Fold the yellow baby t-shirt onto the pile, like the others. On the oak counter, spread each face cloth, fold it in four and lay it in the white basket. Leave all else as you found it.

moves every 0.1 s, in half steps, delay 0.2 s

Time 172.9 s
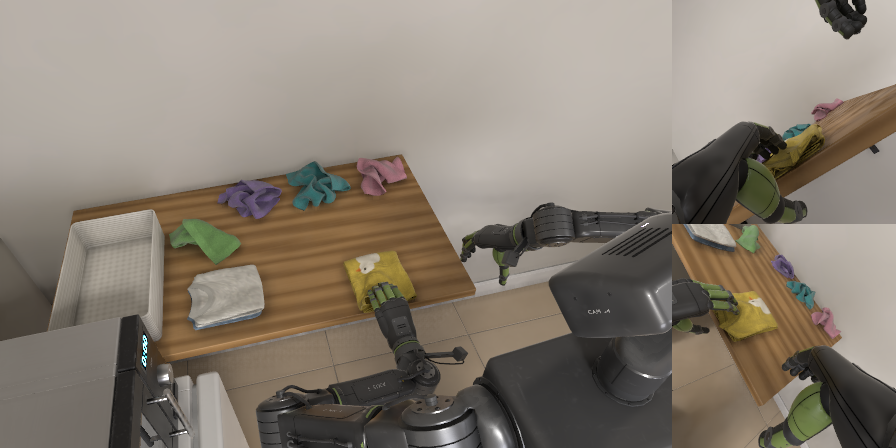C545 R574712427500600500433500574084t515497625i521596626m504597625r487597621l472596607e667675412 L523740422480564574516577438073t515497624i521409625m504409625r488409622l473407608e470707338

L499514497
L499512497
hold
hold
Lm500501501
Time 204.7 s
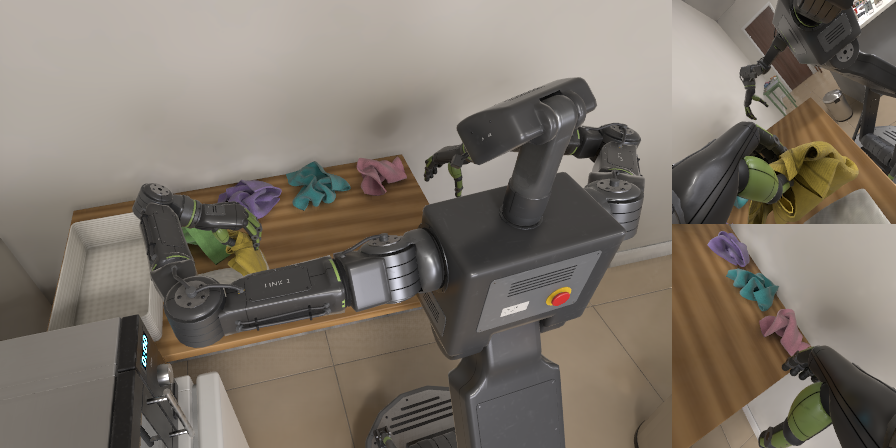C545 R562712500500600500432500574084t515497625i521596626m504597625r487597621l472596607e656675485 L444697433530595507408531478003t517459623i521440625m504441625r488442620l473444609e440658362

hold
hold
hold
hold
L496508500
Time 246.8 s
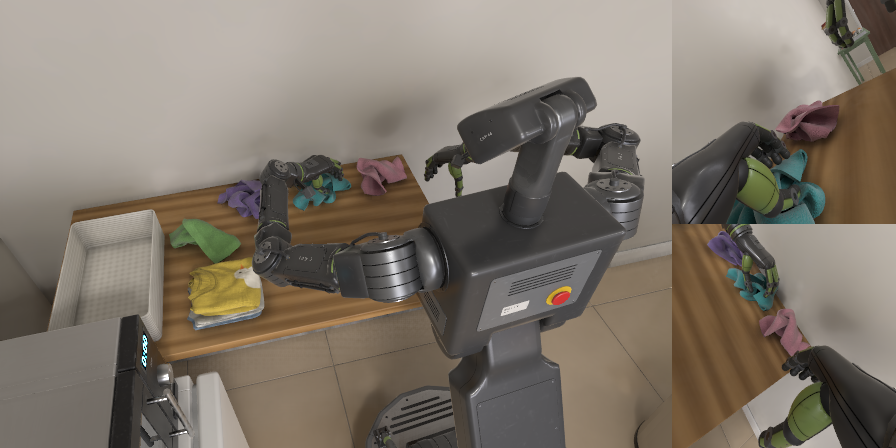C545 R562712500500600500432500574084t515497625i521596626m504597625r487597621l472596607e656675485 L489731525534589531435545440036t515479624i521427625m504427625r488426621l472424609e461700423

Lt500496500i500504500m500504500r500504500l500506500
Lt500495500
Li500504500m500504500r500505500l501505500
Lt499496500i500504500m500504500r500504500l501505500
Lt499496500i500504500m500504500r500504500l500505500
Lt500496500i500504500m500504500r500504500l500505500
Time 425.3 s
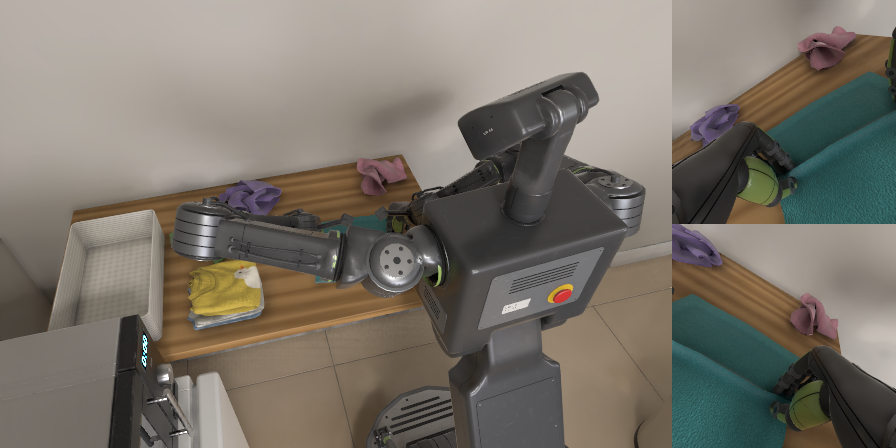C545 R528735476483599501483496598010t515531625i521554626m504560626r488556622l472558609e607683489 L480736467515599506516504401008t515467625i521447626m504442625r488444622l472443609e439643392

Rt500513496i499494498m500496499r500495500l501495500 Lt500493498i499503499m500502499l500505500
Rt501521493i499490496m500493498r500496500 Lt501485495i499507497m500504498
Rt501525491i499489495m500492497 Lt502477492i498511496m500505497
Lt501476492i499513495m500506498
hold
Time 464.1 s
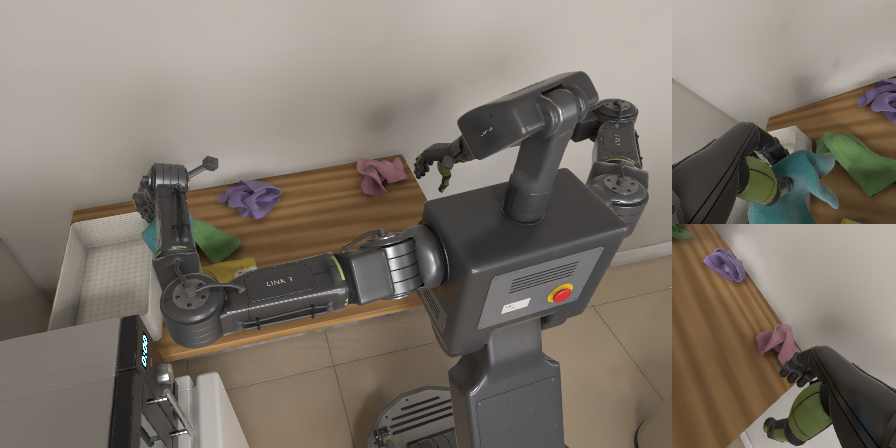C545 R554710501494600506432491573057t515511624i521583626m504583626r488583622l472585609e651661489 L396690451492599507569511428008t509465624i522443625m504442626r487448623l473448609e441650357

L470496479501472503500
L470496479502472504500
L469498478502474504500
L469498478501474503500
L469496478501472503500
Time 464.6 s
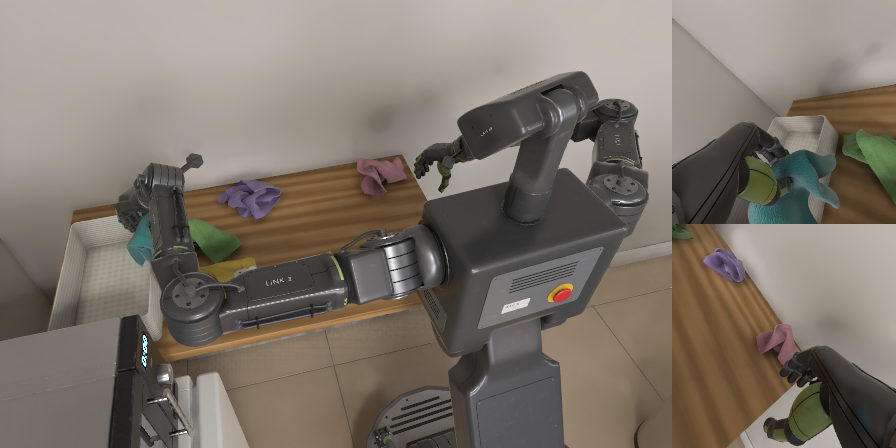C545 R554710501494600506432491573057t515511624i521583626m504583626r488583622l472585609e651661488 L387690446488599506585513449007t509465624i522443625m504442626r487448623l473448609e441651359

L467496477501472503500
L465498476501472503500
L466498475501472503500
L465496474501472503500
L464496475501474503500
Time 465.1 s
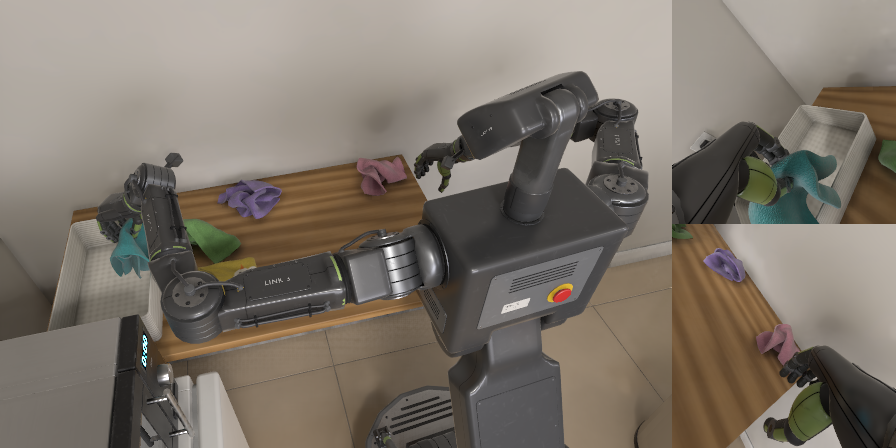C545 R554710501494600506432491573057t515511624i521583626m504583626r488583622l472585609e651661488 L376690440486599503595515473007t509465624i522444625m504442626r487448623l473448609e440654362

L462498474502474504500
L460500473502474504500
L458498472500474504500
L457498471499474506500
L456500468498476508500
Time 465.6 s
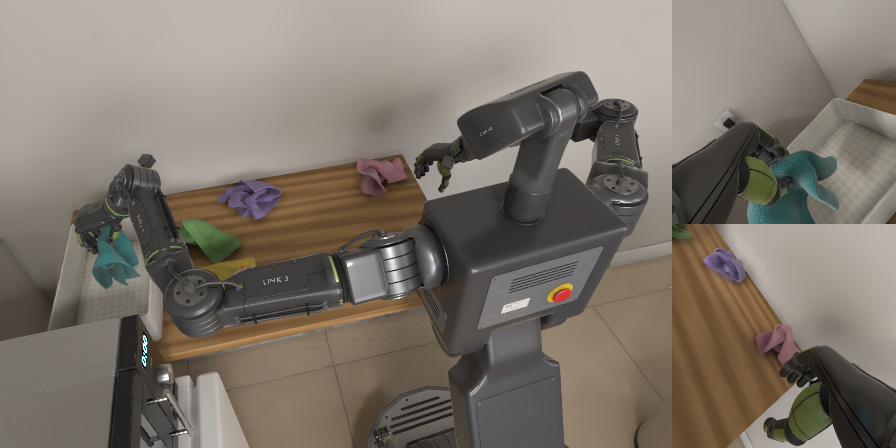C545 R554710501494600506432491573057t515511624i521583626m504583626r488583622l472585609e651661488 L365691433483599501599517498007t509465624i522444625m504442626r487448623l473448609e439659367

L453502466499476509500e497510528
L451502465500476507500
L448502463500476507500
L451504465498478508500
L473502479
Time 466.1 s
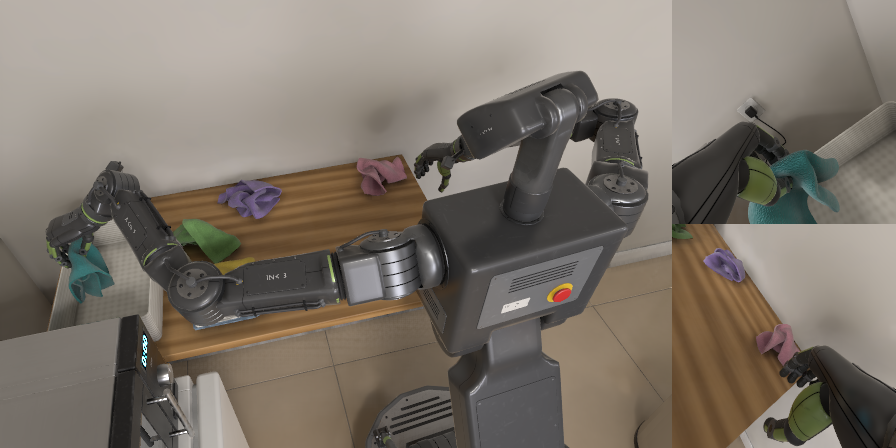C545 R554710501494600506432491573057t515511624i521583626m504583626r488583622l472585609e651660488 L351692425478597495595522520007t509465624i522444625m504442627r487447623l473448609e438663375

L495498492501496503500
hold
hold
hold
hold
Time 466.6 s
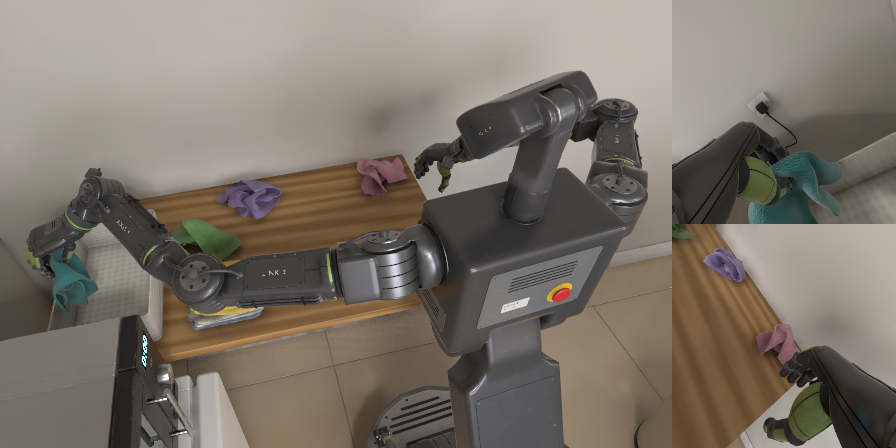C545 R554710501494600506432491573057t515511624i521583626m504583626r488583622l472585609e652660488 L344693420476597493592525529007t509465624i522444625m504442627r487447623l473448609e437664381

hold
L504496500
hold
L506496499
hold
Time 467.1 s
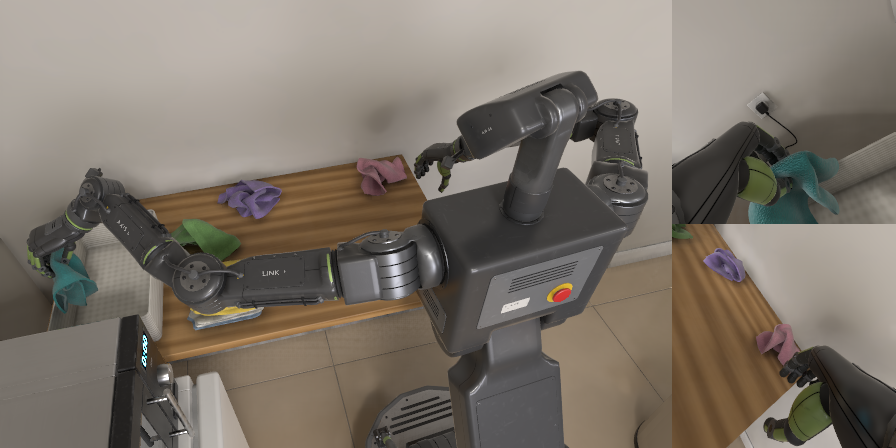C545 R554710501494600506432491573057t515511624i521583626m504583626r488583622l472585609e651660488 L344693420476597492592526529007t509465624i522444625m504442627r487447623l473448609e437664381

hold
hold
hold
hold
hold
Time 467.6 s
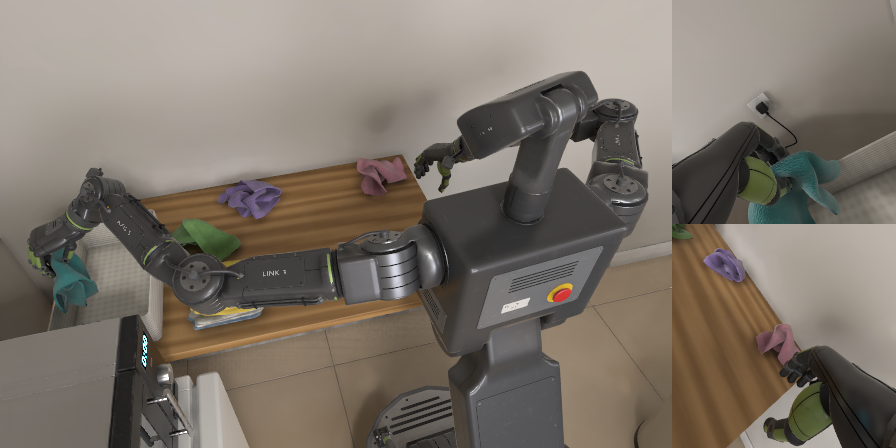C545 R554710501494600506432491573057t515511624i521583626m504583626r488583622l472585609e651660488 L344693420476597493592526529007t509465624i522444625m504442627r487447623l473448609e437664381

hold
hold
hold
hold
hold
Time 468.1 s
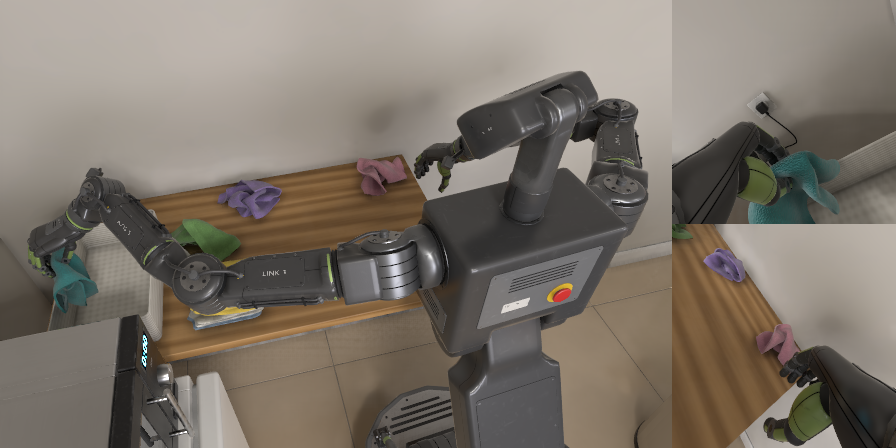C545 R554710501494600506432491573057t515511624i521583626m504583626r488583622l472585609e651660488 L344693420476597493592526529007t509465624i522444625m504442627r487447623l473448609e437664381

Lr501496500l500497500
hold
Lr501496500l499493502
Lr501496500l499492502
Lr501496500l499493501
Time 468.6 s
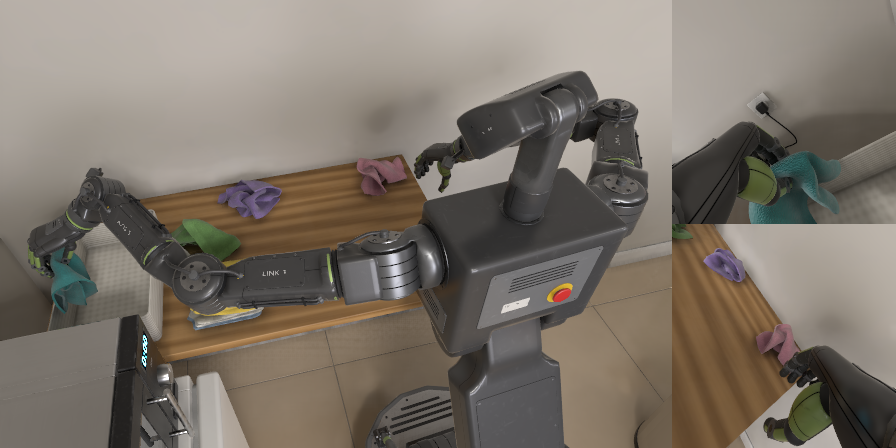C545 R554710501494600506432491573057t515511624i521583626m504583626r488583622l472585609e651660488 L344693420476597493592526529007t508465624i522444625m504442627r488443623l473446609e437664381

Lr500496499l500495500
Lr500496499l501495500
Lr500496499l500494500
Lr500496499l501494500
Lr500496499l501494500
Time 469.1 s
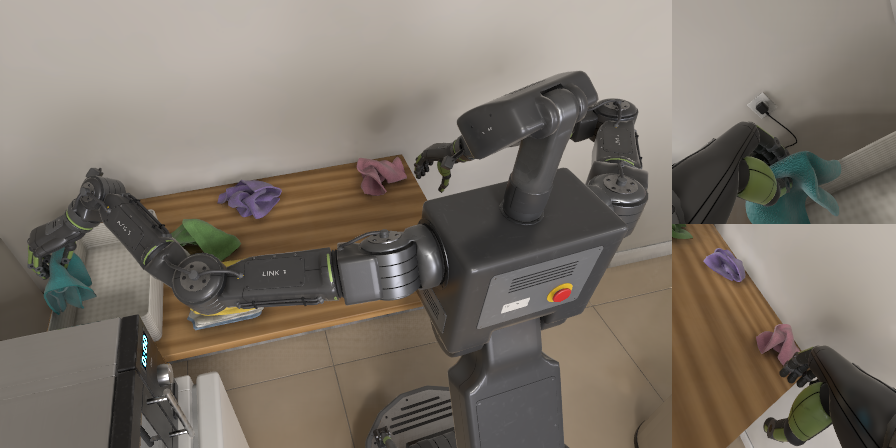C545 R554710501494600506432491573057t515511624i521583626m504583626r488583622l472585609e651660488 L344693420475597493592526529007t508465624i522444625m504442627r488436622l472435611e437664381

Lr499495500l501494499
Lr499494500l502495499
Lr499494500l501495499
Lr500494500l500494499
Lr500495500l499494499
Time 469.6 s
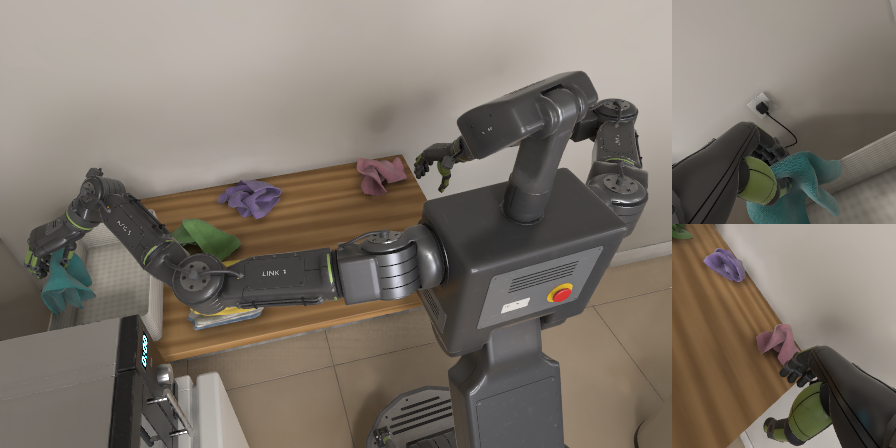C545 R554710501494600506432491573057t515511624i521583626m504583626r488583622l472585609e651660488 L344693420475597493592526529007t508465624i522444625m504442627r488429622l474426610e437664381

Ll499494499
hold
hold
hold
hold
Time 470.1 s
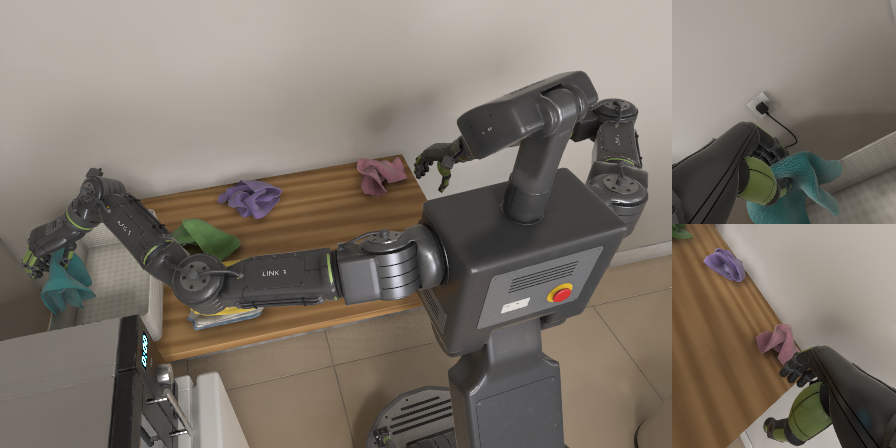C545 R554710501494600506432491573057t515511624i521583626m504583626r488583622l472585609e651660488 L344693420475597493592526529007t508465624i522445625m504442627r488422622l473418609e437664381

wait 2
L491492495497502505500
L477486491495504511500
L474488489495504516500
L476490490497504517500
L476492490497504517500
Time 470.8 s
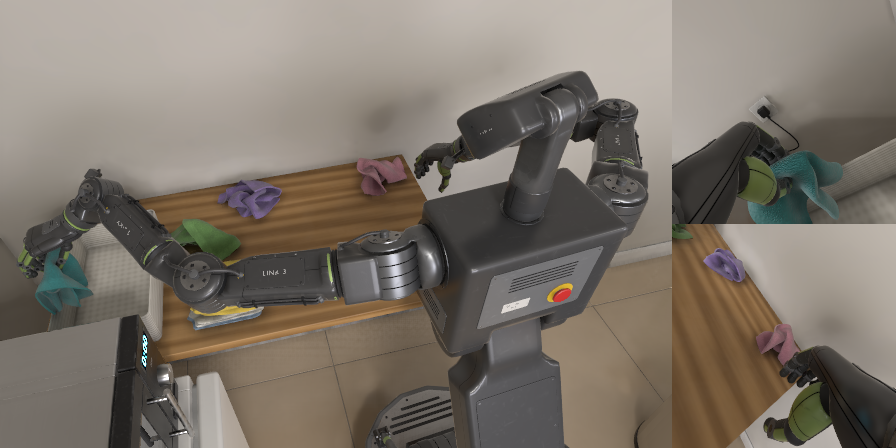C545 R554710501494600506432491573057t515511624i521583626m504583626r488583622l472585609e651660488 L341692419472595491591530527007t508465624i522445625m504442627r488422622l473417609e437664382

L476494490496502514500
L477494491496502514500
L479496492497504517500
L479500492495504516500
L479502492496502514500
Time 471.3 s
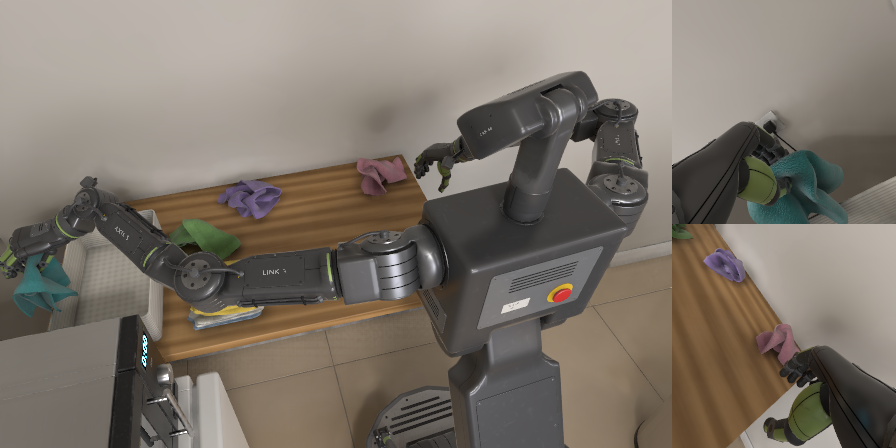C545 R554710501494600506432491573057t515511624i521583626m504583626r488583622l472585609e651660488 L333690417458590489587543523007t509464624i522444625m504441627r488422622l473417609e437665383

L478508494498502511500
L481516493498500511500
L487520494498500511500
L495524497499500509500
L502526497
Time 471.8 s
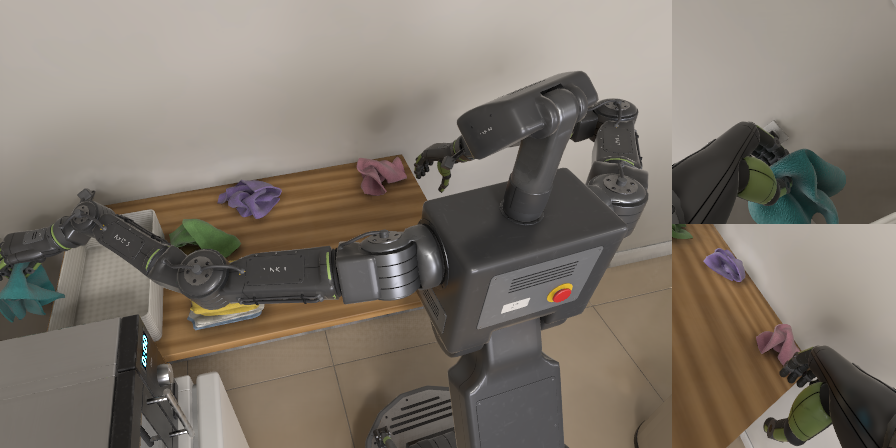C545 R554710501494600506432491573057t515511624i521583626m504583626r488583622l472585609e651660488 L326693415448584487582554520007t509464624i522444625m504441627r488422622l473417609e438667386

L508528498t508479493
L513526498
L514520499
L518510502
L524504503501500498500
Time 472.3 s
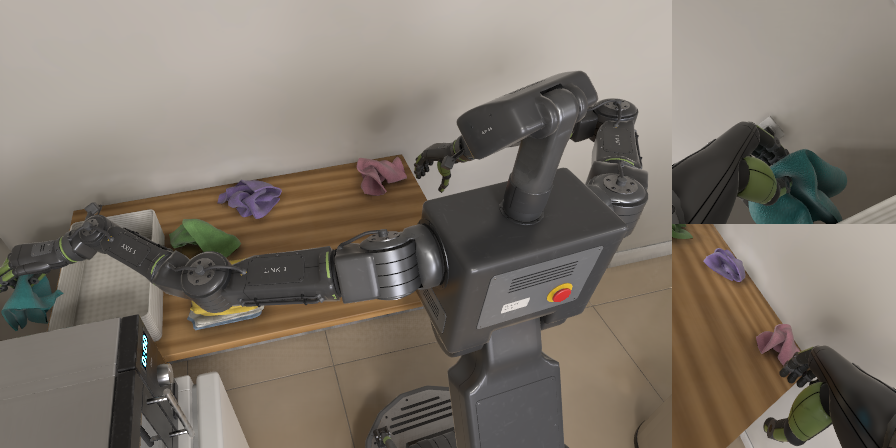C545 R554710501494600506432491573057t515511624i521583626m504583626r488583622l472585609e651660488 L325701415445582487580557519006t509463624i522443626m504440627r488422622l473417609e438671386

L530502504500500496500
L536502506500500496500
L538500507502500497500
L536500506502500497500
L535502505500500496500
